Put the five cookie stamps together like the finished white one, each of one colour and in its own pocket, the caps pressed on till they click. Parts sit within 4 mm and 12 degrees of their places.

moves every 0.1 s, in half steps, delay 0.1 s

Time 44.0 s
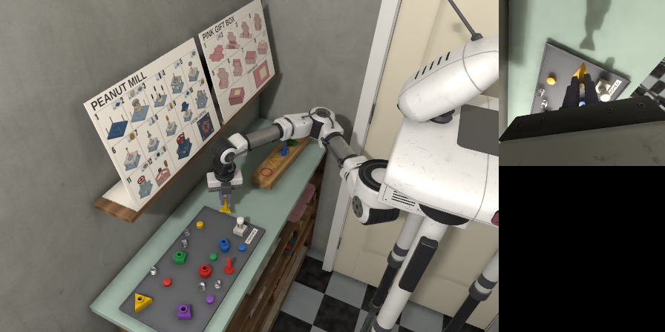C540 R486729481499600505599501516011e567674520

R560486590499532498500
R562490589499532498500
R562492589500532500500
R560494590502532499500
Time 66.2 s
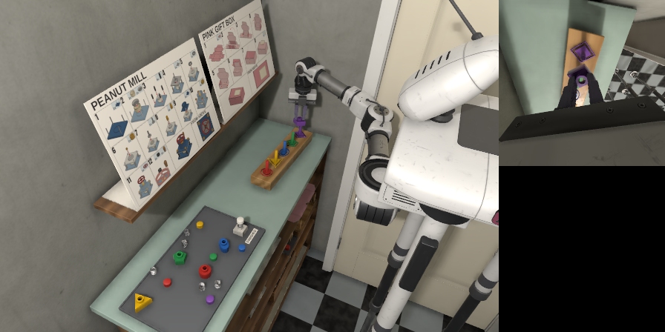C540 R558717593499600499600501491021e613672521

R511508524
R502502508
hold
hold
hold
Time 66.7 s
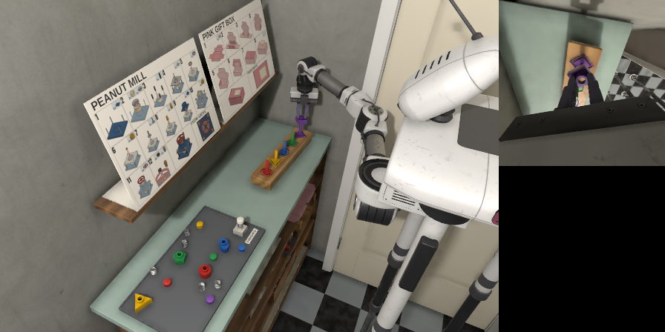C540 R560718598499600500600501491021e608673522

R499508498
R499518498
R500526500
R498530501
R500534500
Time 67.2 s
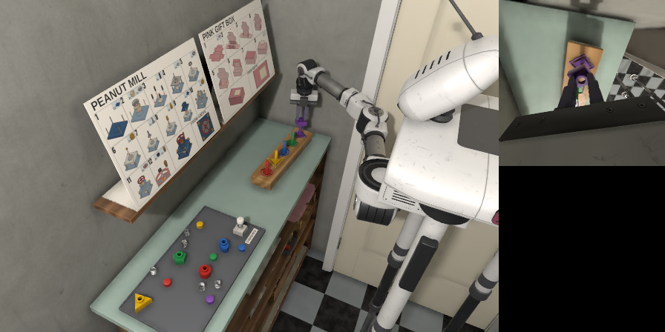C540 R560721598499600500600501491021e609675522

R500534500
R500532500
R500532500
R500530500
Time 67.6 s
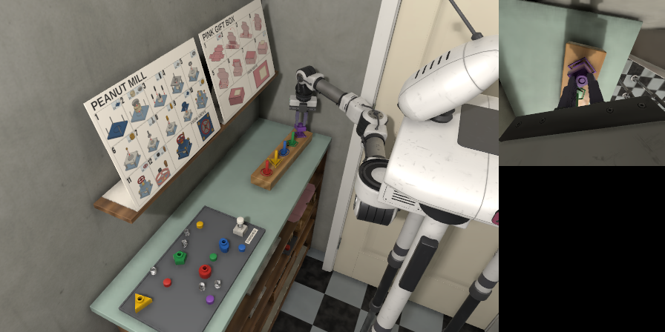C540 R560729598499600500600501491021e610678522

R500524500
R500516500
R500512500
hold
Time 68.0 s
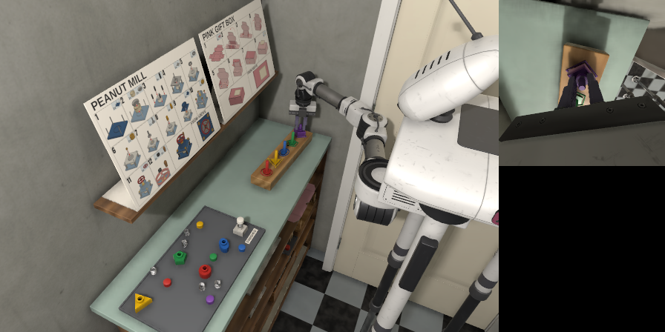C540 R560734598499600500600501491021e610681522

hold
hold
R500500500500500500511
hold
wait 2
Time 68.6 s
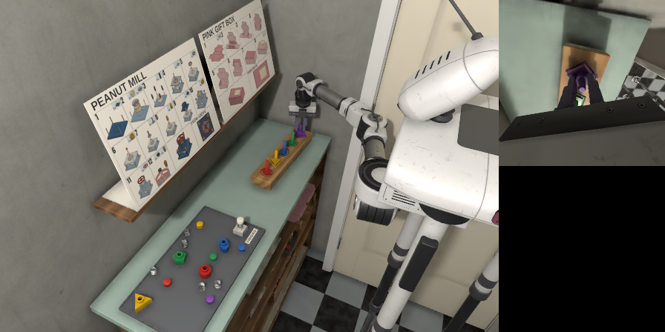C540 R560735598499600500600501491021e610681523

hold
hold
R500486500
R498460501
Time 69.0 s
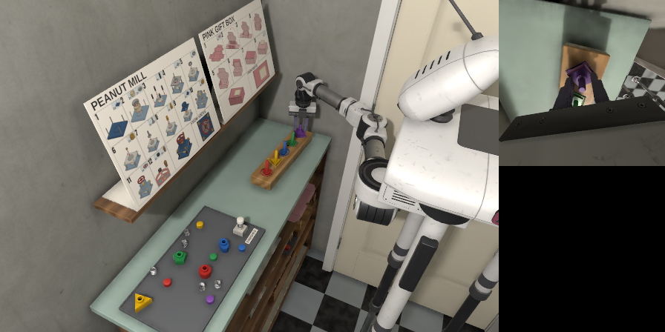C540 R560735598499600500600501491032e610681523

R489442488500498500503
R473444462503498501500
R459458438504496500500
R449474423504494500500
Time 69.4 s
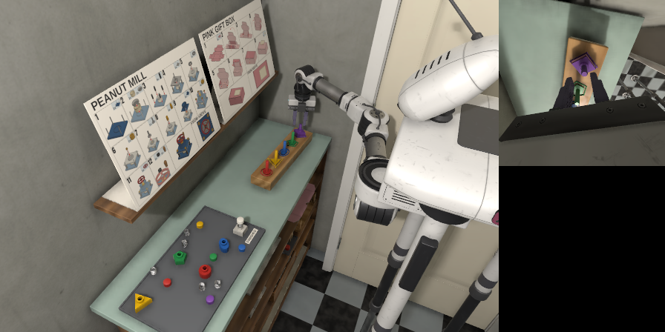C540 R557725594499600501600501492034e612676522

R440488414502492499500
R438494411502492499500e512506498
R438496411503494501500e508504498
R441500412503494501500e502500499
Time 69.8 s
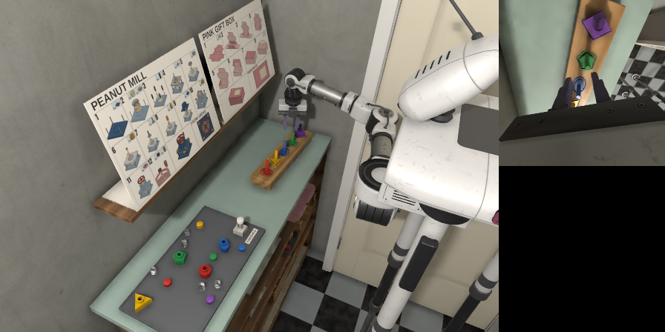C540 R545721576500600504600500497035e617675520

R441500412503494501500
R438500411503492501500
R438502411503492501500
R438502411504494500500
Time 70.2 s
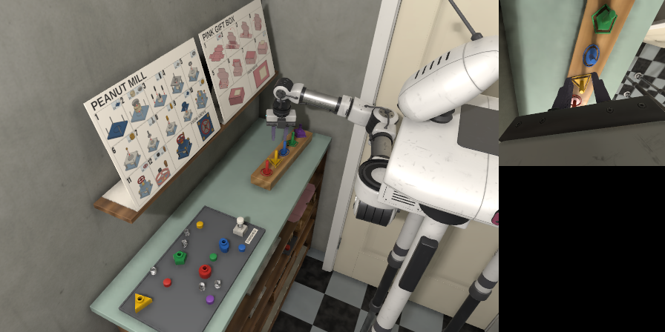C540 R532721557499600507600501502035e616674520

R438504411504494500500
R441504412503492501500
R441504412503492501500
R439504413503494501500
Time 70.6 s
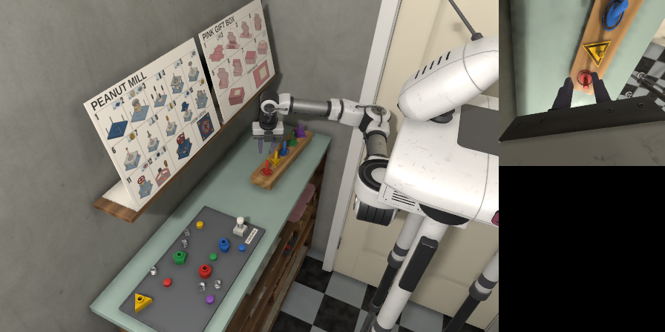C540 R519721538499599510600500507035e610673522

R438506411503494501500
R438508411503492501500e433504507
R440508410503492501500
R441508412503492501500
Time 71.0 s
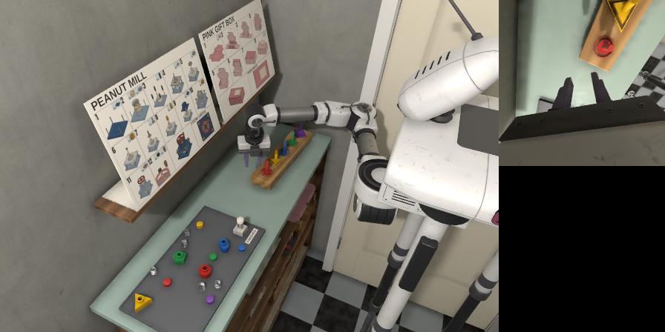C540 R506723518498599513599500512035e597672524

R441508412504494500500
R438508411503494501500
R438510411503492501500
R439510413504492503500
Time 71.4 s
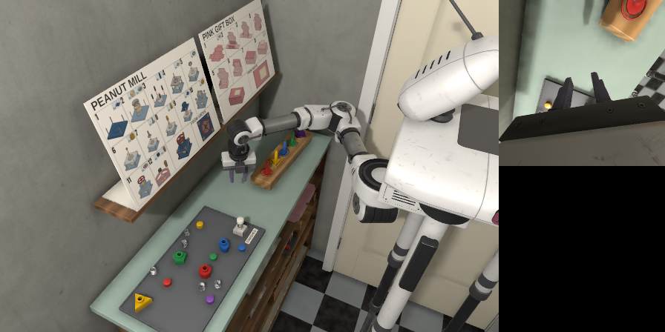C540 R493724499497599515599500517035e579670523

R441510412504492503500
R440510410503494501500
R439512413504494500500
R441514412505492502500e409508458
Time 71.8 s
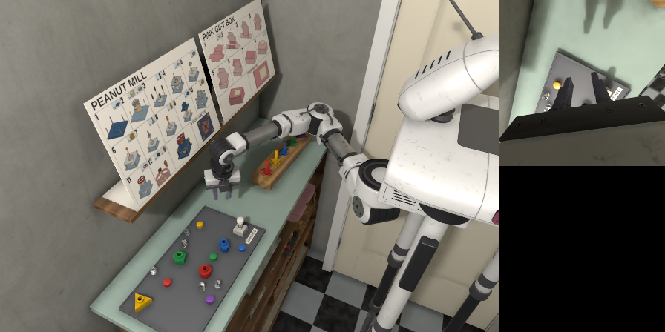C540 R480727479496598518597500523035e559669517

R441514412504492503500
R441516412503492501500
R441518412504494503500
R441520412504494503500
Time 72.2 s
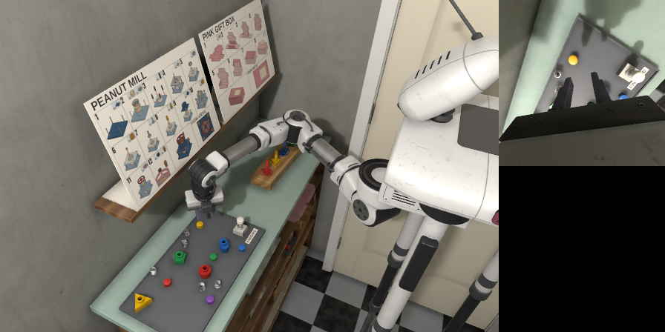C540 R467730460495598521596499528035e539671507

R443520415504492503500
R445522420504492503500
R455522433
R466522450501496502500
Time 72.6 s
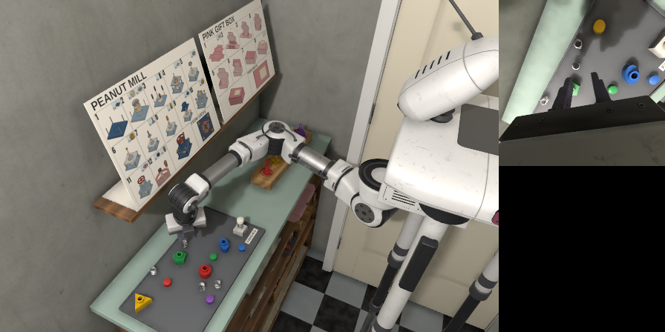C540 R455734442492597524594500533035e523672492

R479516470
R491508487
hold
hold
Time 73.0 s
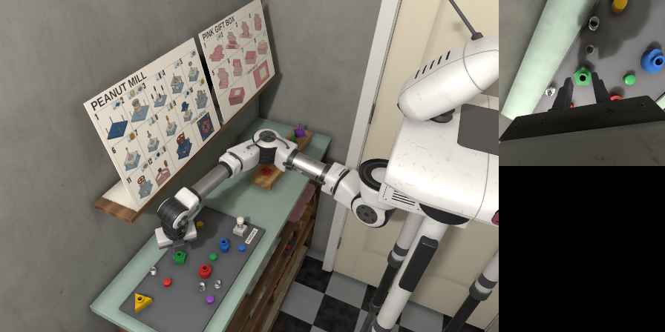C540 R450738434492597524594500534035e518674485

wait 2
R501508502
R501518502
R500524500
R499522498
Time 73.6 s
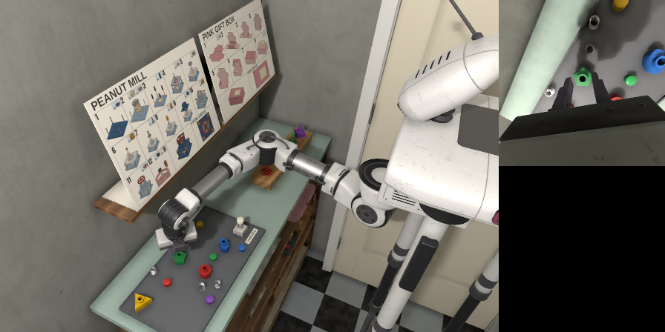C540 R450740435491597524594500534035e518675486

R500516500
R501510502
hold
R500502500
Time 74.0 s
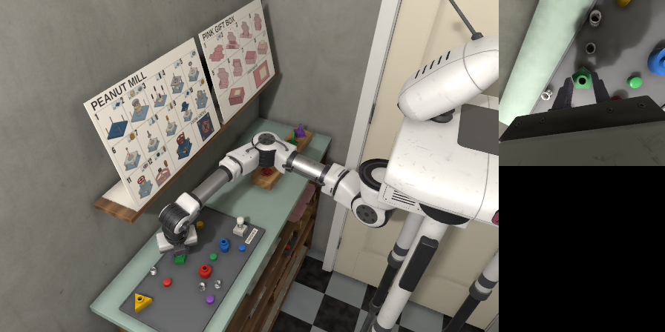C540 R450743435491597524594500534035e518677486

R499500498500498500465
hold
R500500500500500500500
hold
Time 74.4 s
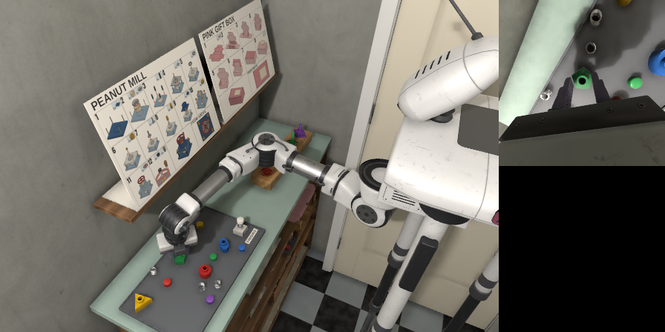C540 R450743434491597524594500535035e517677485

hold
hold
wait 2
R500472500
R504446507
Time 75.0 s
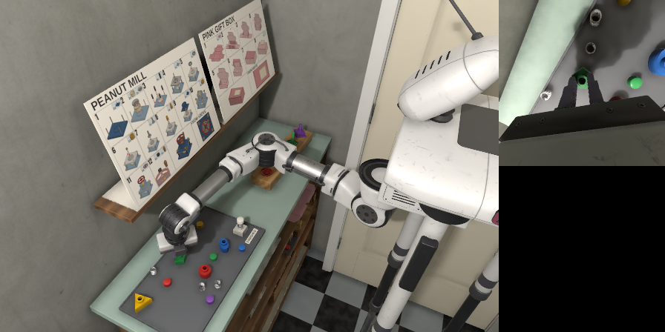C540 R450743434491597524594500535020e518677485

R524442535500502500500e526476531
R544452565500506500500
R556462583500506500500
R560466586499506498500
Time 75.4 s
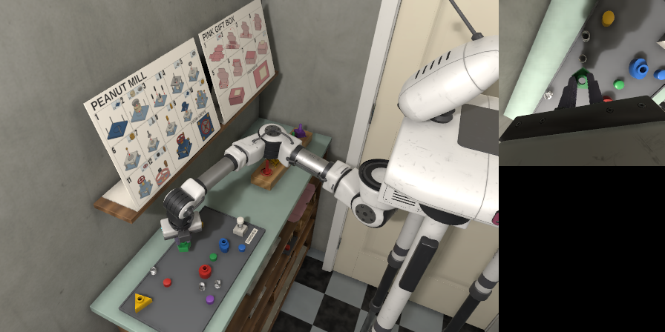C540 R455733442491597524594500533020e523672492

R560472586499506498500
R561474587500506500500
R560476590502506499500
R559478588501508497500e585496552
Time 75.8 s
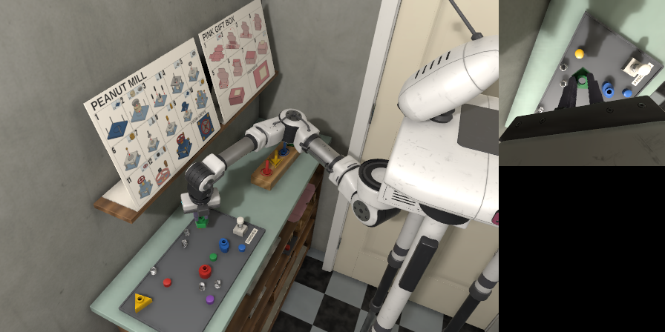C540 R468726460492597524596501529020e540667507

R561482587499508498500
R562484589500506500500
R562482589502506499500
R561482587500506500500
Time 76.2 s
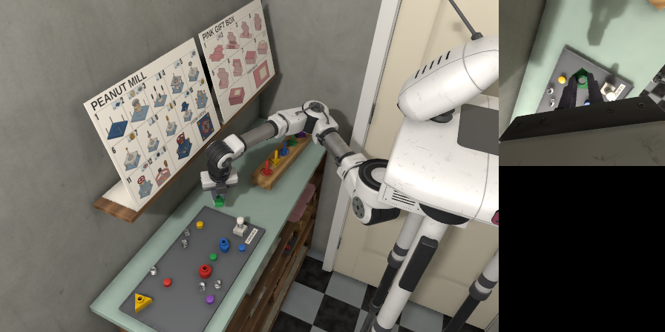C540 R481722480493597524597501524020e560666517

R560486590500506500500
R560486590500506500500
R562486589501506497500
R562488589501506497500
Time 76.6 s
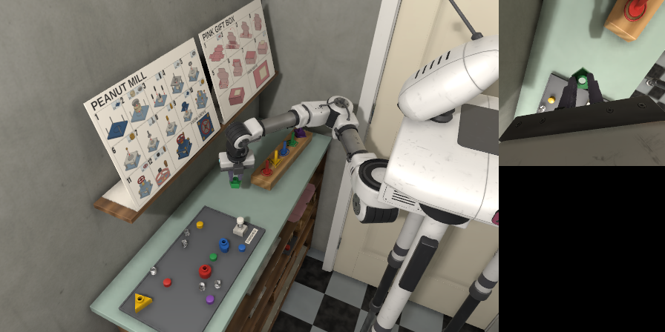C540 R494718499494597524598501520020e580665522

R561488592500508500500e582510504
R561490592500508500500
R562492589502506499500
R562492589502506499500
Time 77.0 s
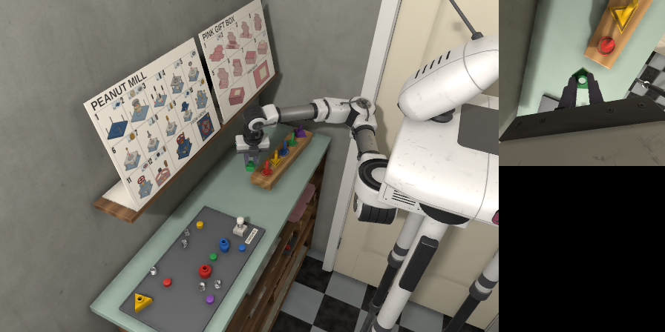C540 R507716519496597524599501515020e598666523

R562492589500506500500
R562494589500506500500
R562494589500506500500
R562496589500506500500
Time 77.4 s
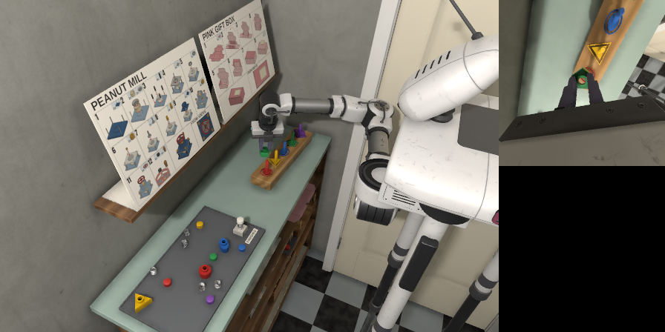C540 R521714538497597525599501511020e613667520

R563498591502506499500e540512490
R563500591502506499500
R562502589500508500500
R561506587500508500500
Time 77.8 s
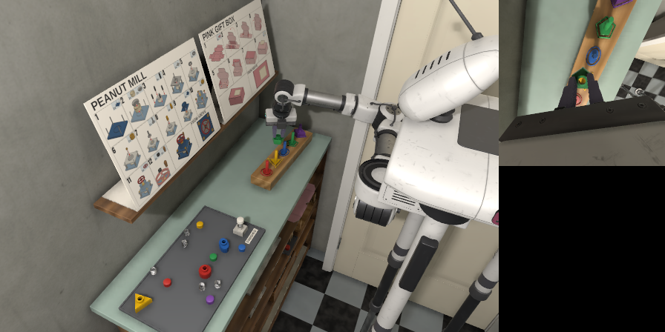C540 R534714558498597525600500506020e622669518

R557510585502506499500
R551514577502504499500
R541516560500504500500
R529516541
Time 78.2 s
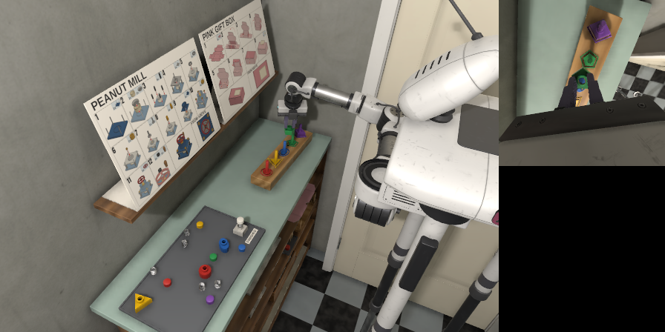C540 R546716576499597525600500502020e625671517

R516512521
hold
R500500500502502499500
hold
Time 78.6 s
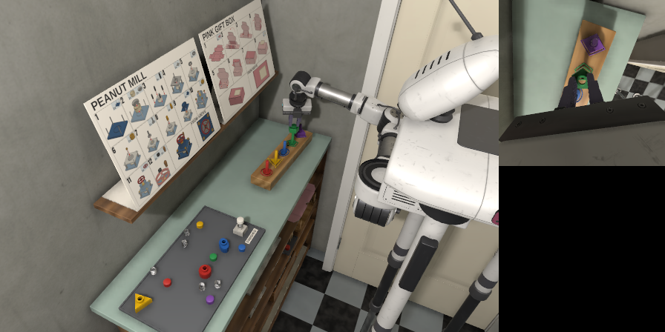C540 R551718582499597525600501501020e626672517

hold
R500508500
R500518500
R500526500499500503500
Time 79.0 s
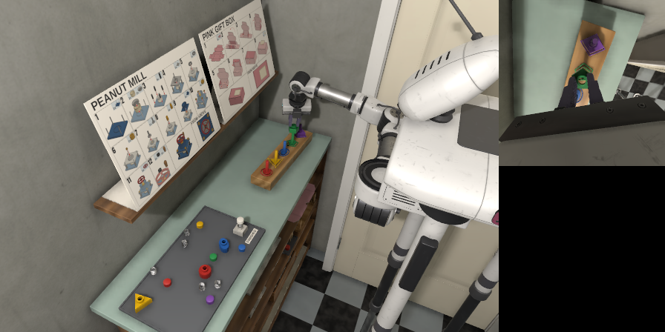C540 R551719582500597525600500500020e625673517

R500528500
R500532500500500500500
R499534498
R498534501
